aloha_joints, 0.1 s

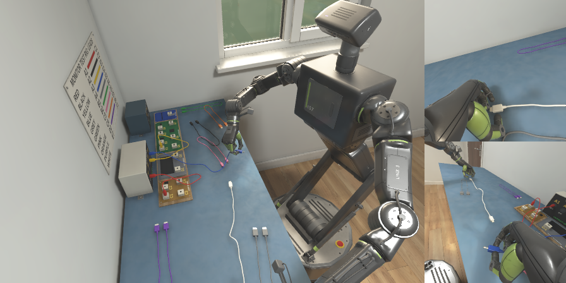R joints -6 55 -9 125 70 -58 11, 348 -197 58, -17 37 -91, 89 45 1, 1, tips 15 34 107, 19 56 110, 7 45 63, -10 43 56, -22 41 51. L joints 60 45 -66 43 101 -41 -10, 640 390 17, 1 -35 -94, -100 -3 0, 17, tips 17 -24 107, 17 -68 108, 6 -44 74, -10 -40 66, -22 -39 60. Torso joints 426. Base. Camera 787 587 898, -28 -71 -65, -90 43 -9
[1.044, 0.782, -1.149, 0.758, 1.768, -0.718, -0.183, 0.17, 0.017, -0.024, 0.107, 0.017, -0.068, 0.108, 0.006, -0.044, 0.074, -0.010, -0.040, 0.066, -0.022, -0.039, 0.060, -0.107, 0.952, -0.152, 2.189, 1.223, -1.007, 0.189, 0.01, 0.015, 0.034, 0.107, 0.019, 0.056, 0.110, 0.007, 0.045, 0.063, -0.010, 0.043, 0.056, -0.022, 0.041, 0.051, 0.426, 0.000, 0.000, 0.000]

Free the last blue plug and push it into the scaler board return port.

[1.027, 0.908, -1.094, 0.917, 1.859, -0.887, -0.219, 0.17, 0.017, -0.025, 0.107, 0.017, -0.069, 0.107, 0.006, -0.044, 0.074, -0.010, -0.040, 0.066, -0.021, -0.039, 0.059, -0.176, 1.047, -0.038, 2.131, 1.340, -0.949, 0.014, 0.00, 0.016, 0.047, 0.101, 0.021, 0.042, 0.100, 0.007, 0.045, 0.063, -0.010, 0.043, 0.056, -0.021, 0.041, 0.051, 0.426, 0.000, 0.000, 0.000]
